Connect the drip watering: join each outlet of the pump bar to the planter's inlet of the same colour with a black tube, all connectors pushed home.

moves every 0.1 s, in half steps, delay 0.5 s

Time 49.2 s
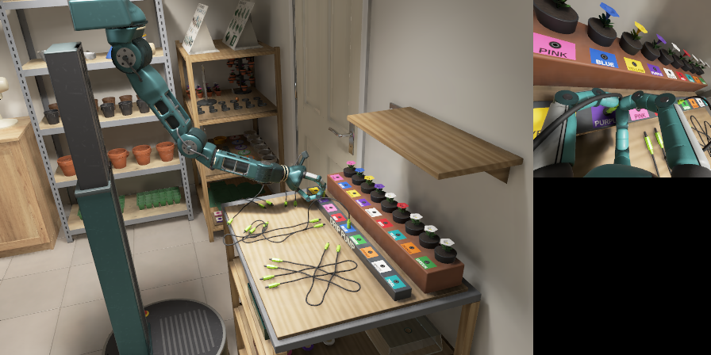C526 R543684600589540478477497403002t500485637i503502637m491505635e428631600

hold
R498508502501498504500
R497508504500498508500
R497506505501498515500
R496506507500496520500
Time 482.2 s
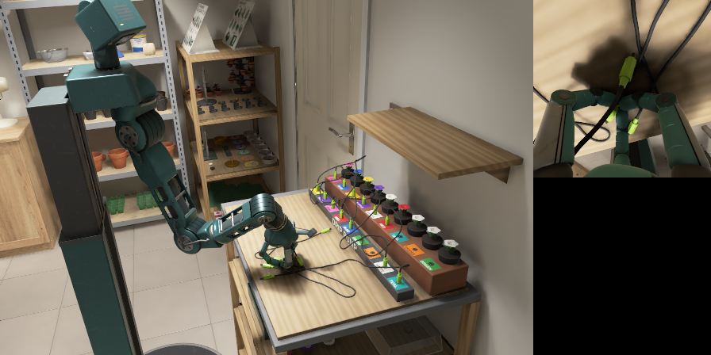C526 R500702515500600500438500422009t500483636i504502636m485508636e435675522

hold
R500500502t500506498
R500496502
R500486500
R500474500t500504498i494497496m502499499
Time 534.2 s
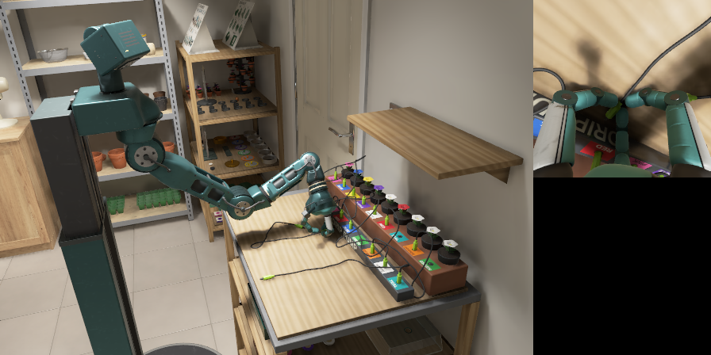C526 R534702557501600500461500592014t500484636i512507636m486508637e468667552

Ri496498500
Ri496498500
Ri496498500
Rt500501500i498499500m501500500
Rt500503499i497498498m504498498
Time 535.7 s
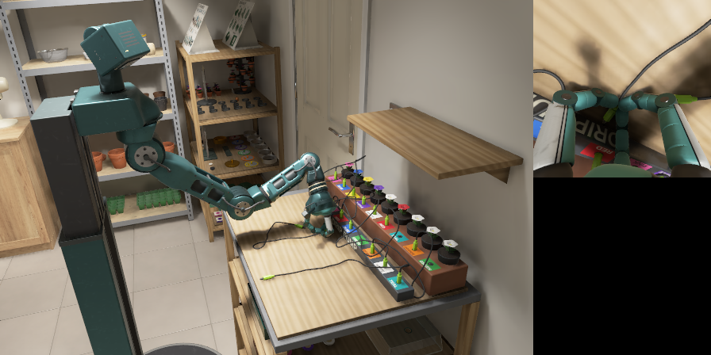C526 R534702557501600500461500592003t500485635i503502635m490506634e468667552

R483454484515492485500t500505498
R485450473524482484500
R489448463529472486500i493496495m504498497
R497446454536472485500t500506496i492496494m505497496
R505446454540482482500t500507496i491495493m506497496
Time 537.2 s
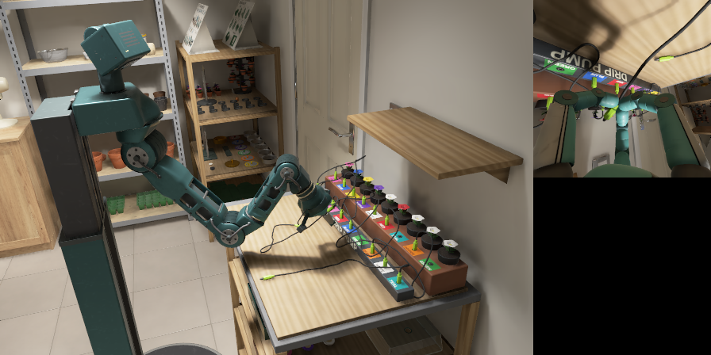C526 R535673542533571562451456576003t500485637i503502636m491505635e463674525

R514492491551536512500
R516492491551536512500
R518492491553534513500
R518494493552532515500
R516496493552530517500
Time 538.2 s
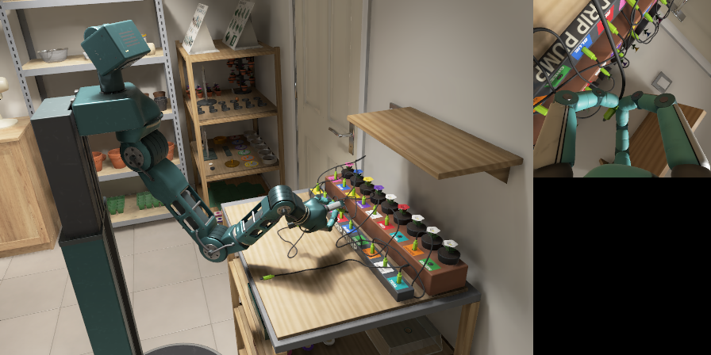C526 R545665536575513564503401516003t500485637i503502637m491505635e452681518

R522504492555524519500
R522508492555524521500
R526508495555524521500
R529510496555524519500
R531512496555524519500
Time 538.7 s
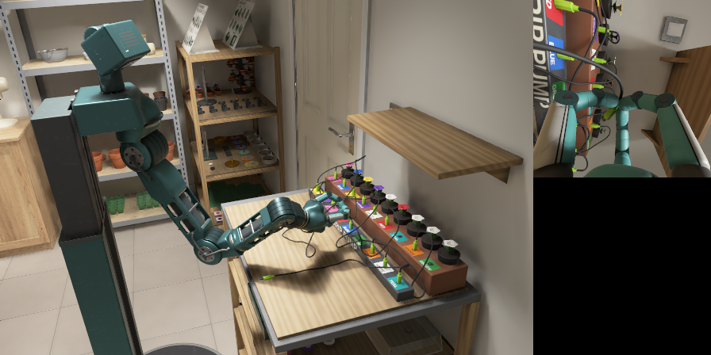C526 R550664534590500544518409463003t500485637i503502637m491505635e449684519

R529514496555522519500
R526520495549520518500
R521526498543516517500
R515530499531510510500
R508532500517506506500
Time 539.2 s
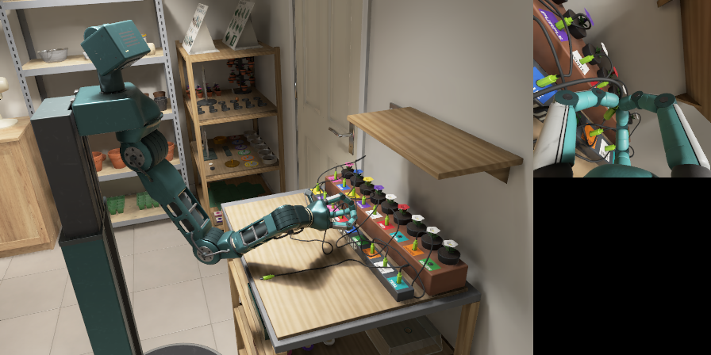C526 R558666531598501522518444419003t500485637i503502637m491505635e447685520

R502528500
R500518500
R500508500
hold
hold
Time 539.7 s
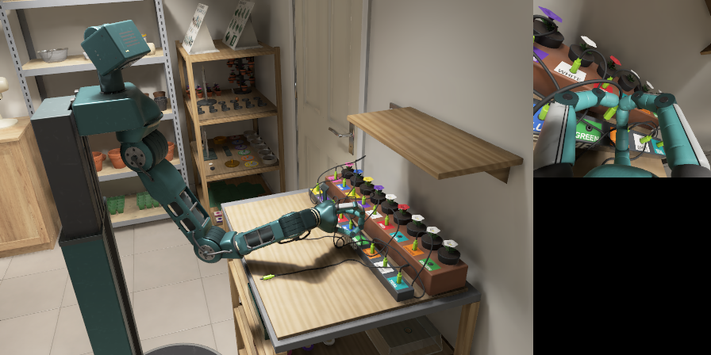C526 R564672530599511508509486401003t500485637i503502637m491505635e448685522

hold
R493508505498500498500
R486514509495500497500
R488518508496500497500
R495516503498500498500
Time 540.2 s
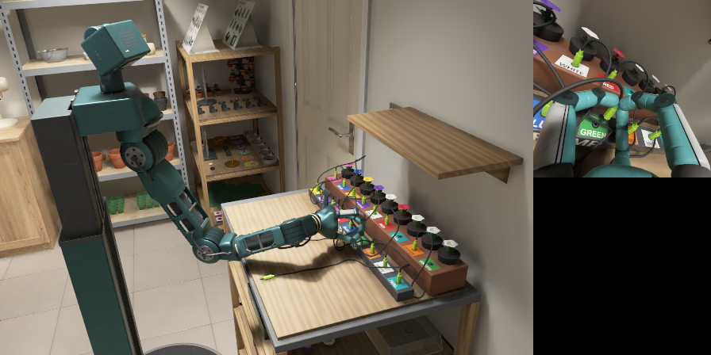C526 R564677530599511507508488401003t500485637i503502637m491505635e447685523

R502514500
R508510500
R514504501
R518502502
R518500500
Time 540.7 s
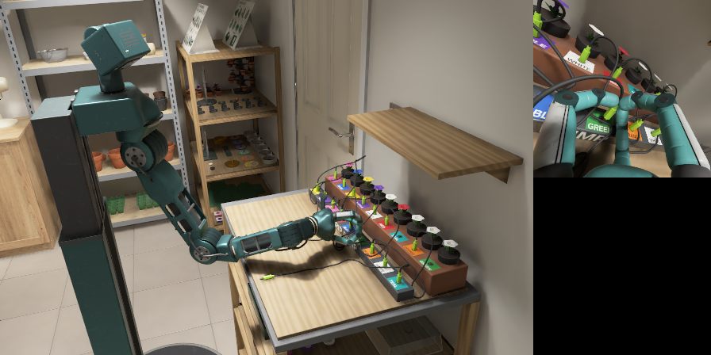C526 R562680531599510506508486401003t500485637i503502637m491505635e444687524

R518498500
R516494499
R512490500
R504486501
R498484502
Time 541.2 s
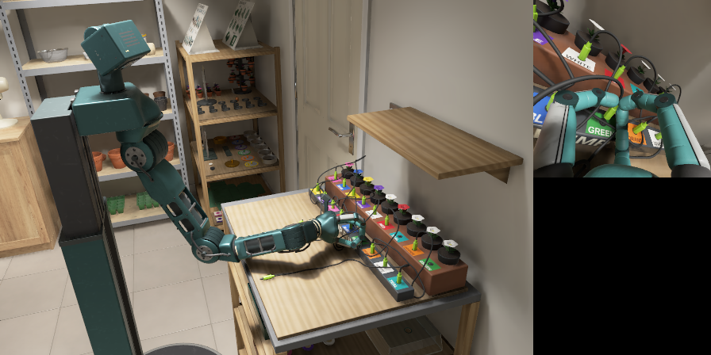C526 R566682532599509507508486401003t500485637i503502637m491505635e446686524

R496488499
hold
hold
hold
R496500499
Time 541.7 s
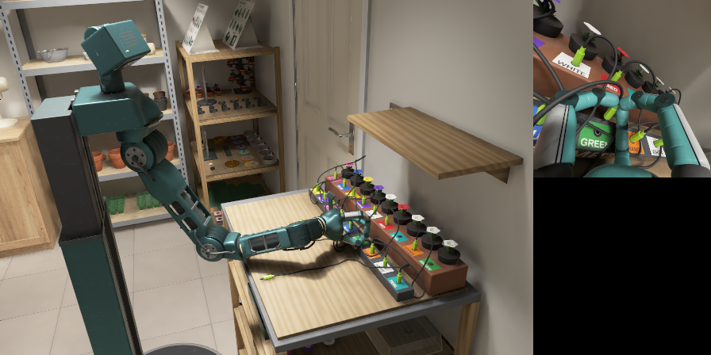C526 R568679532599509507508486401003t500485637i503502637m491505635e449684523

R492498498
R486494497
R482492496
R485494495
R491496496
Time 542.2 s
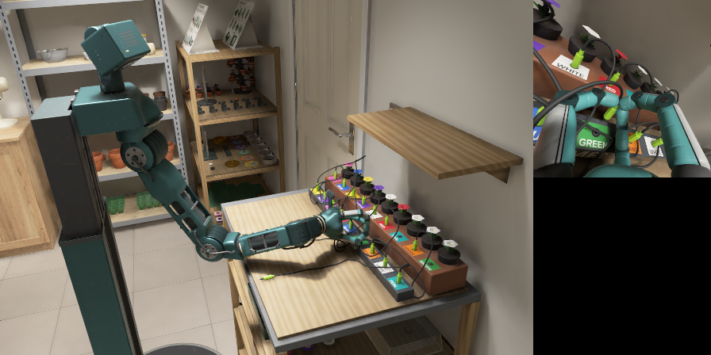C526 R568678531599509506508486401003t500485637i503502637m491505635e449684523

hold
hold
hold
R507502506501500506500
R514504511499500514500
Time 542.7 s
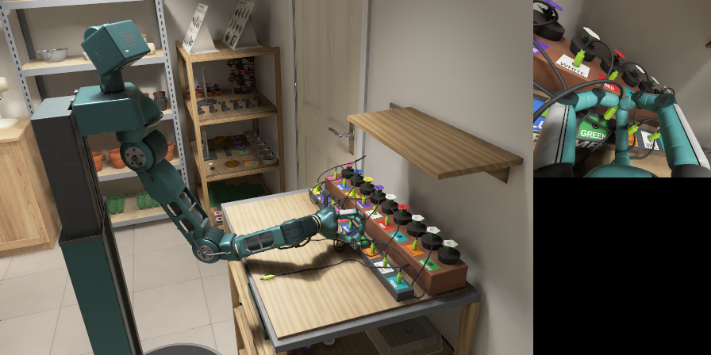C526 R564677530599509506508486401003t500485637i503502637m491505635e446686523

R521506517498500522500
R525508517497500524500
R522510515498500520500
R514512509499500514500
R507514506500500508500
R502516502
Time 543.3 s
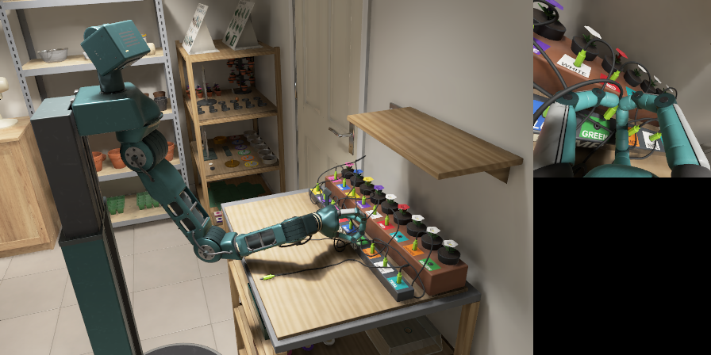C526 R566677532599514507509486401003t500485637i503502637m491505635e448685523

R494514499
R486512497t500506496i492495494m505497497
R480508496t500507496i491495493m506496496
R476506495t500508495i490494492m507496495
R471506494
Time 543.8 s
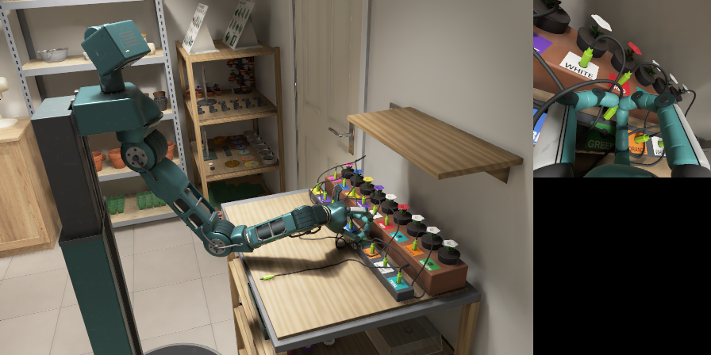C526 R570681535595530506511486402003t500485637i503502637m491505635e455681524

R468506496
R468506496
R473504492
R477506493
R477506493
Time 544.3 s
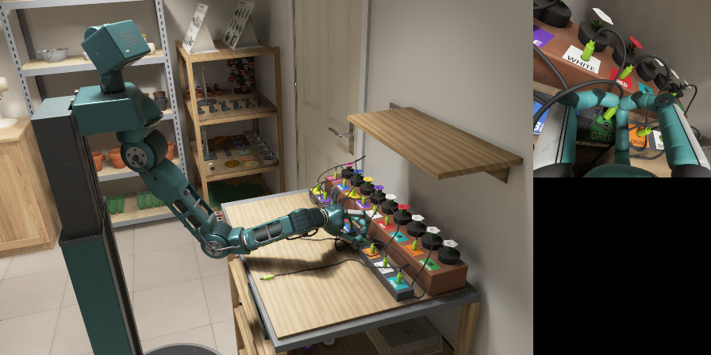C526 R568682534595530506510487401002t500486637i503502637m491505635e452682524

R477508491
R479508492
R483506493m507496495
R487504495
R493502496t500506496i492496494m505497497
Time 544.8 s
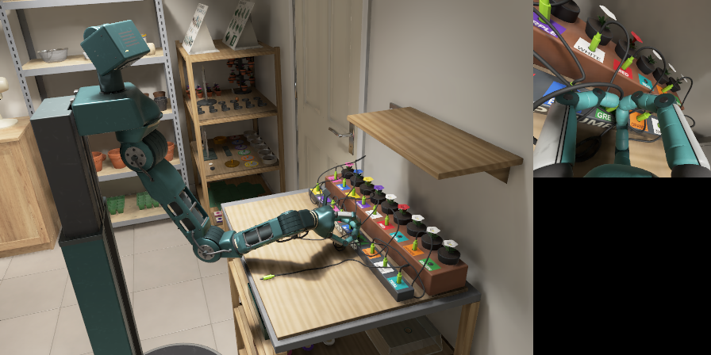C526 R560683532595530506511486402002t500486637i503502637m491505635e446686524

Rt500504497i495497496m502499498
hold
hold
R500500500
R502498500
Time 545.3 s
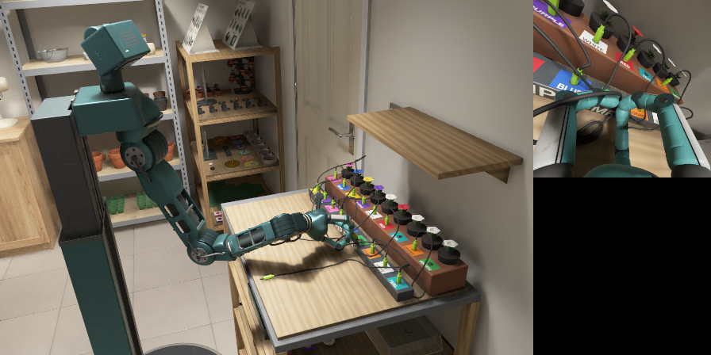C526 R555684531595530506511486402002t500486637i503502637m491505635e442688524

R506496501
R512496502
R514494503
R516494503
R516494503
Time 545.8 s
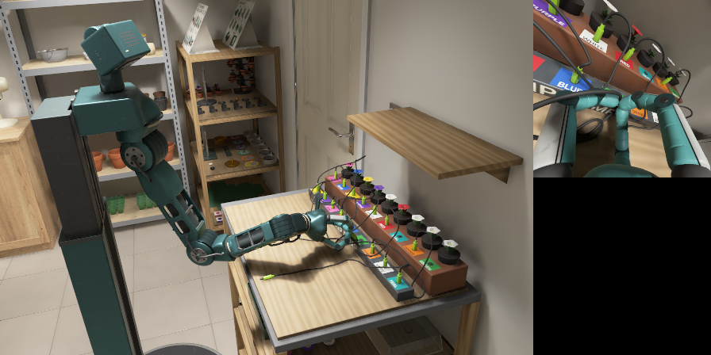C526 R555684530595530506511486402003t500486637i503502637m490506635e442688524

R516498503
R516498501
R516500501
R514500501
R514502501
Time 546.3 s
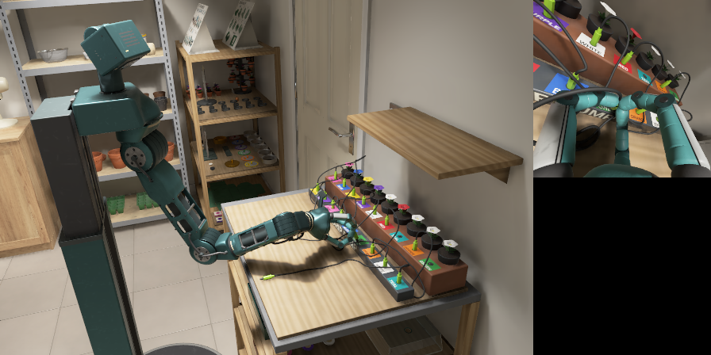C526 R558683531595530506511486402003t500486637i503502637m490506635e444687523

R512504500
R510504502
R510504502
hold
R504504499t500505497i494497496m503498498
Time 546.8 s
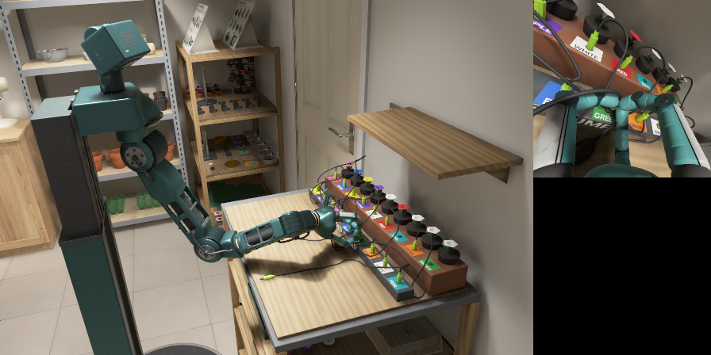C526 R562683531595530506511486402003t500486637i503502637m490506635e448685523

Rt500506497i493496495m504498498
Rt500506496i492496494m505497497
Rt500507496i491495494m506497497
Rt500510493i487493489m510494493
R502500500t500514490i483490484m515492488
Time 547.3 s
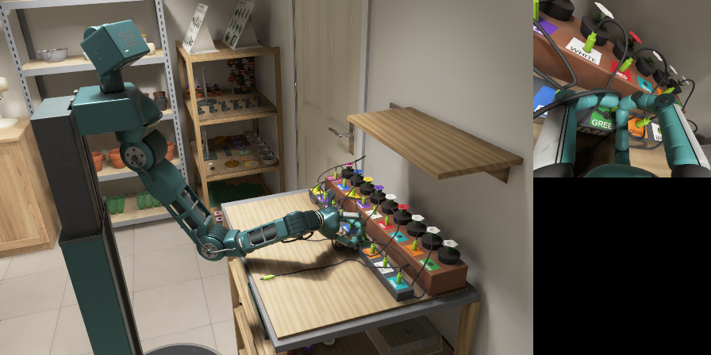C526 R564683532595530506511486402003t500486637i503502637m490506635e450684523

R500492500i482490483
R500484498500500498500t500514490
R497478495502500492500t500511493i486492488m511494492
R489478494501498486500
R487482491499500484500
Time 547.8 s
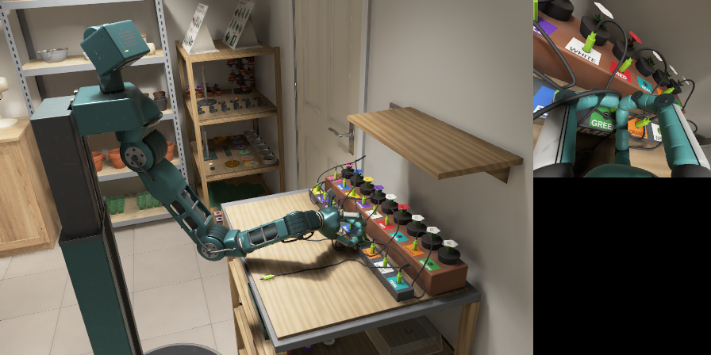C526 R565683532595530506511486402002t500486637i503502637m491505635e450684523

R491486492501500486500
R495492495502500490500
R496496497501500496500
hold
R500500500
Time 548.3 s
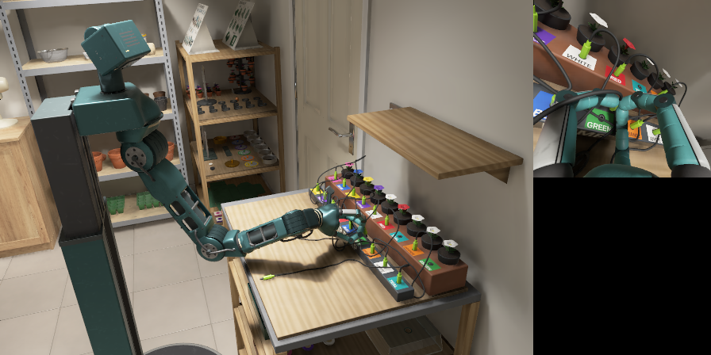C526 R564679531597525507511486402001t500486637i503501637m491505636e449684523

hold
R498498500
R494494499
R489490496
R483484494
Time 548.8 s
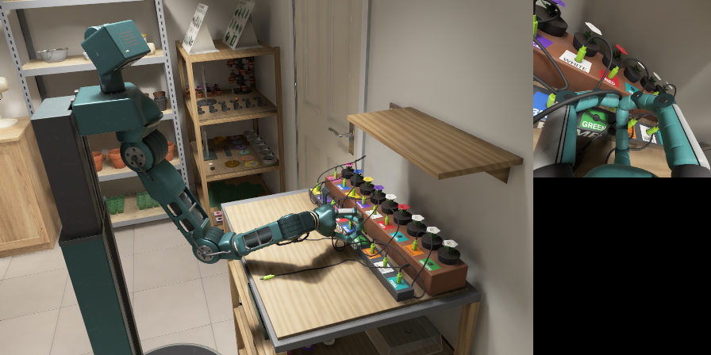C526 R562677530598518507509486401001t500486637i502501637m491505636e447685522

R479480494
R477480493
R478482496
R484486497
R490494498
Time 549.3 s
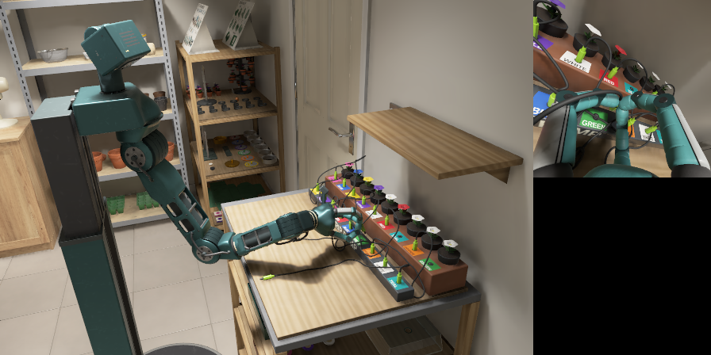C526 R561675529598518507509486401001t500486637i502501637m491505636e446686522

hold
hold
hold
hold
hold
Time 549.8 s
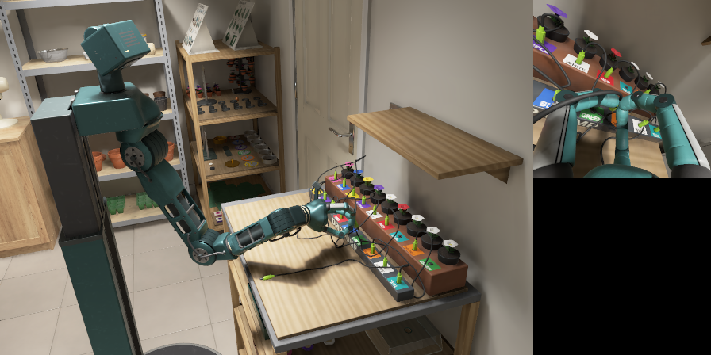C526 R556671528598518507509486401001t500486637i503501637m491505636e443687522

hold
hold
hold
Re498492502
Re494486501
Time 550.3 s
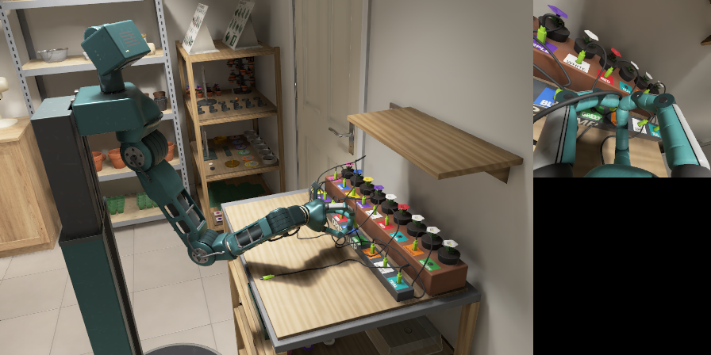C526 R555671528598518507509486401001t500486637i503501637m491505636e443687522

R500502500e493484503
Re493484503
Re491480502
Re491476502
Re489474502
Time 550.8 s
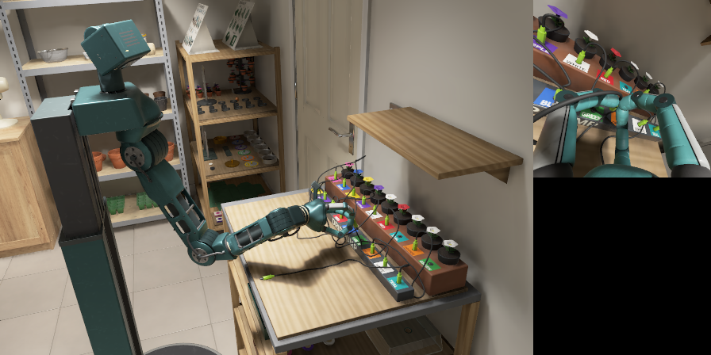C526 R555670528598518507509486401001t500486637i502501637m491505636e443686522

Re489472502
Re489468502
Re491466502
Re491464502
Re491462502
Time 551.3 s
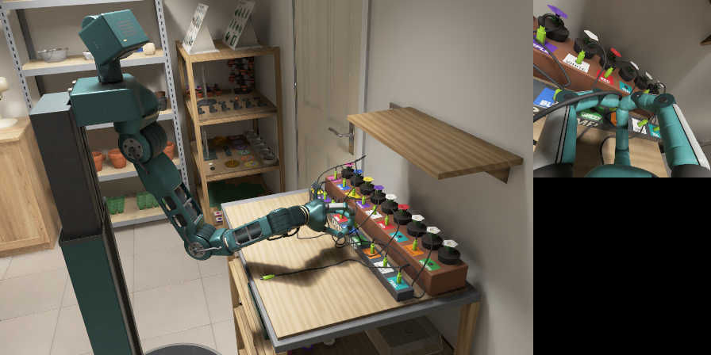C526 R555671527598518507509486401001t500486637i502501637m491505636e441681522

Re493460503
Re494460501
Re496460501
Re498460502
Re498460500
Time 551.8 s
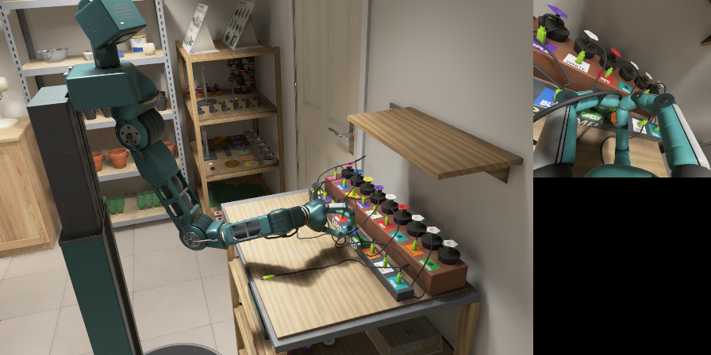C526 R555671528598518507509486401001t500486637i502501637m491505636e438672523

Re500460500
Re500460500
Re502458500
Re504456499
Re506456499
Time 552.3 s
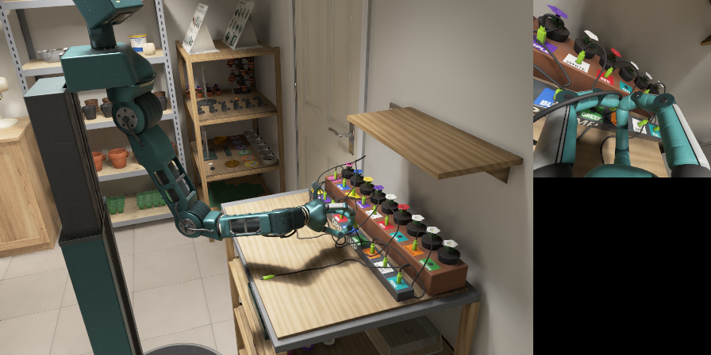C526 R555671527598518507509486401001t500486637i502501637m491505636e437661524

Re507456497
Re509456498
Re511454498
Re511456496
Re511462496
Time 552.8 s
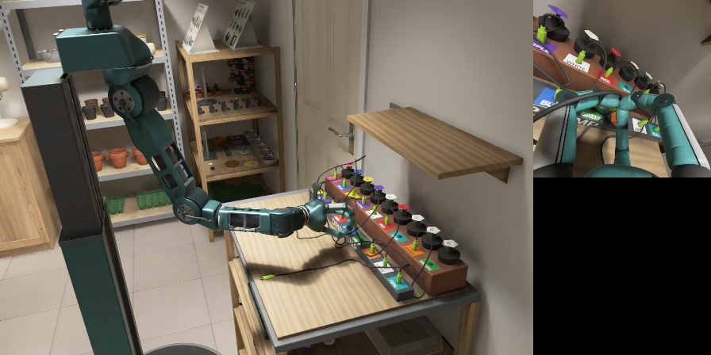C526 R555671528598518507509486401001t500486637i502501637m491505636e437650524

R500498500e511470498
Re509476498
Re507480497
Re506482499
hold
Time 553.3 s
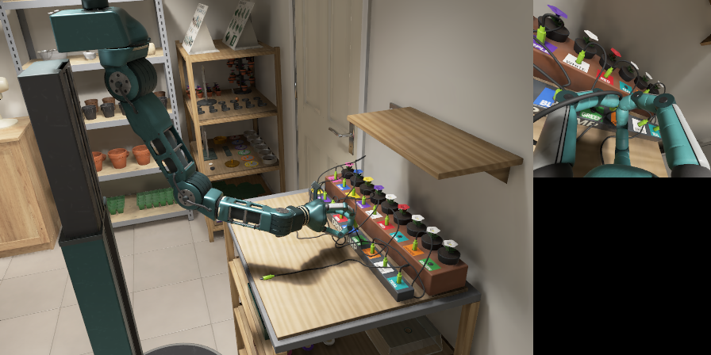C526 R555671527598518507509486401001t500486637i502501637m491505636e440638523

hold
hold
hold
hold
R498490502505496505500
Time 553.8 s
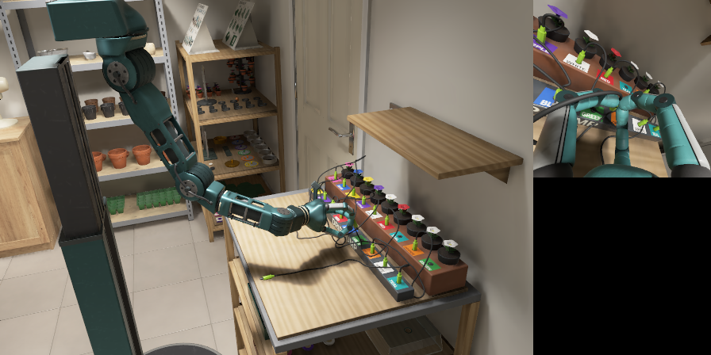C526 R555671528598518507509486401001t500486637i502501637m491505636e442631522

R491482504510492510500
R480474506514486519500
R472468509516482530500
R466470507514482542500t500511492m512493491
R464476507508484551500t500513491i484491485m513492489
R462482507503488558500t500514490i483490484m514492488
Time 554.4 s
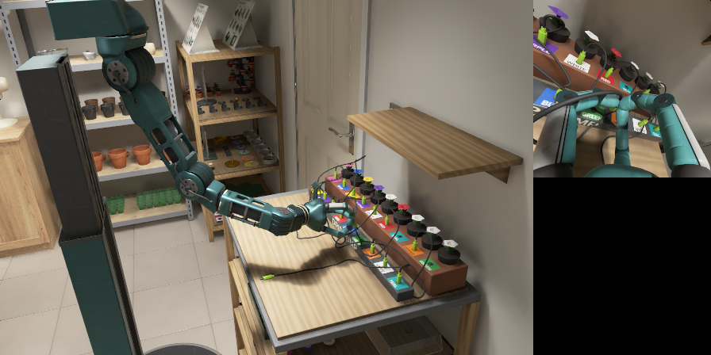C526 R555670528598519508511487401001t500486637i502501637m491505636e442631522

R458486504498494561500t500515489i482490482m515491486
R456488503492500562500
R454490503487504563500
R453490503485510564500m515491487
R453490501483516562500
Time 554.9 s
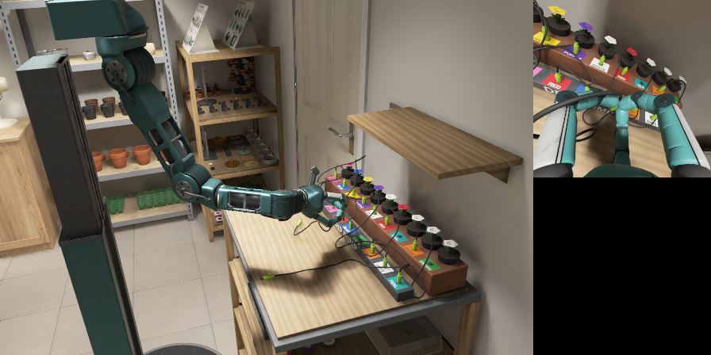C526 R547663530585546525526505403001t500486637i502501637m491505636e440631520

R457488501482518558500
R459488500483520552500
R469490500486518538500t500513491i484491485m514492489
R480492500489512524500t500511492i486492488m511494491
R489496502495506513500
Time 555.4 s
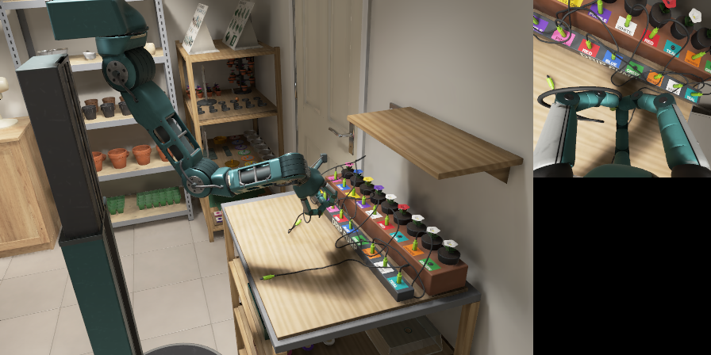C526 R535662531551584520521511403001t500486637i502501637m491505636e449627520

R496498501
hold
hold
hold
hold
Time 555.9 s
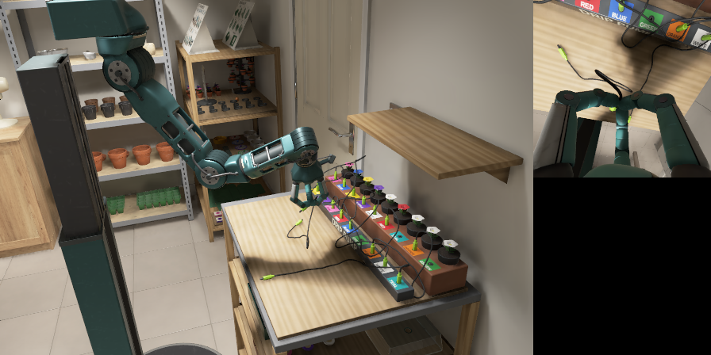C526 R524659530510599501502501400001t500486637i502501637m491505636e457623523

hold
hold
hold
hold
R488514500500504500500
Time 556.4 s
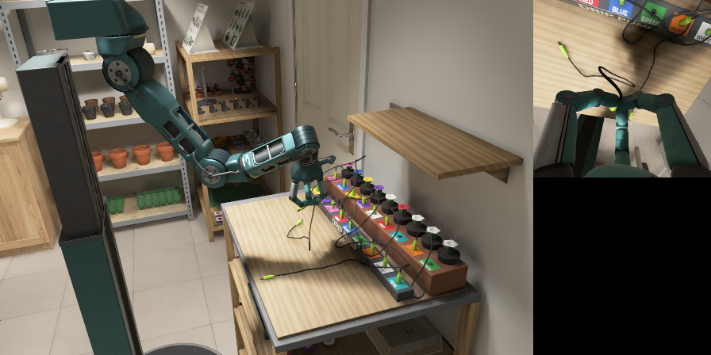C526 R522659530507600500500500400001t500486637i503501637m491505636e457622523

R473532501500510502500
R451554500501518504500
R433572501501524504500
R420586502501528506500
R418586504501530506500
